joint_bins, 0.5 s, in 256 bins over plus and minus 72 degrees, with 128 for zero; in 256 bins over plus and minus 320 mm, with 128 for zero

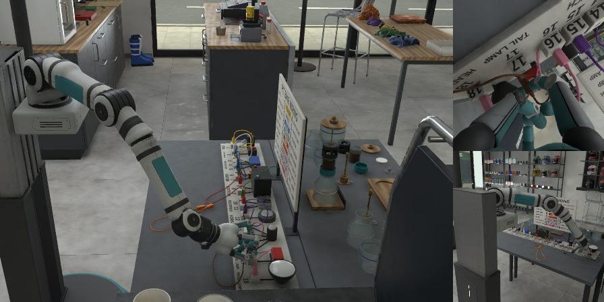R joints 43 89 51 91 44 -129, 738 -391 69, 82 19 -54, 53 10 84, 39, tips 0 28 99, 12 -2 143, 16 21 108, -16 21 108, -12 -2 143. Torso joints 861. Base. Camera 561 -1636 1022, 6 90 -44, 100 -6 2

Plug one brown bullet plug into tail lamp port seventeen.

126 123 139 136 127 119 62 128 128 128 128 128 128 128 128 128 128 128 128 128 128 128 128 128 128 128
